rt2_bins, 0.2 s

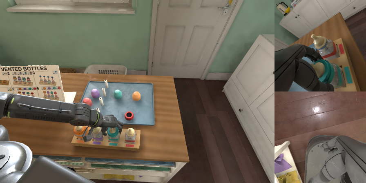R 181 -242 505, 47 68 -56, -40 -40 -83, 81, tips 13 -10 103, 18 89 104, 3 90 105, -11 90 102, -24 88 86. L 345 246 865, -2 1 -100, -66 75 2, 56, tips 13 -5 104, 20 -73 106, 5 -73 105, -9 -33 56, -18 -33 50. Base. Head 22 48. Camera 125 30 1468, 62 25 -74, 38 -93 0

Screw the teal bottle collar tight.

0 128 128 128 128 128 128 0 128 128 128 128 128 128 128 128 128 128 128 128 128 128 128 128 128 129 128 128 191 78 128 128 128 128 128 128 128 128 128 128 128 128 128 128 128 128 128 128 128 128
